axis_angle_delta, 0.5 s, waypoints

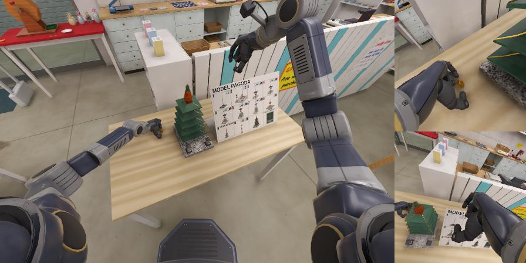R 628 -119 405, -5 33 -94, 99 14 0, 30, tips 16 16 107, 16 79 107, 7 43 74, -10 40 66, -21 39 60. L 632 224 -1, 5 -34 -94, -99 -15 0, 26, tips 17 -19 107, 16 -75 107, 7 -44 74, -10 -40 66, -21 -39 59. Base. Camera 110 2 680, 61 1 -79, 1 -100 0

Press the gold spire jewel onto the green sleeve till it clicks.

right position: 0.0 0.0 0.0; thumb: -0.1 0.0 -0.1; index: 0.0 0.0 0.0; middle: 0.0 0.0 0.0; ring: 0.0 0.0 -0.1; little: 0.1 0.0 0.0
left position: 0.0 0.0 0.0; gripper: 0.4; thumb: 0.1 -1.5 0.0; index: 0.2 1.7 0.1; middle: 0.0 0.0 0.0; ring: 0.0 0.0 -0.1; little: 0.0 0.0 0.0
base: 0.0 0.0 0.0
